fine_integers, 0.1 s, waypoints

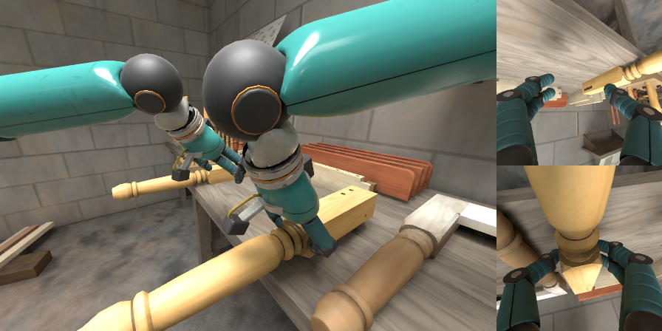R 442 37 741, 49 -19 -85, 60 78 17, 46, tips 0 -33 145, 12 30 147, -12 32 146. L 545 224 789, 70 -3 -72, 12 99 7, 72, tips 0 45 145, 12 -43 147, -12 -44 146. Base. Head 19 17. Camera 181 31 930, 90 32 -30, 33 -94 0
44183,3706,74122,8861,24275,-138,4627,0,-3273,14485,1152,2961,14654,-1151,3166,14618,54539,22352,78936,1809,23620,259,7156,0,4515,14515,1152,-4348,14667,-1151,-4354,14644,0,0,0,3396,3052

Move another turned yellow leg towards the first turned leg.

43937,3876,71946,8790,24302,44,3141,0,-151,13351,1151,484,13782,-1152,717,13923,54521,22314,79002,1650,23673,203,7252,0,4539,14514,1152,-4384,14668,-1151,-4390,14645,21,9,6,3369,3045
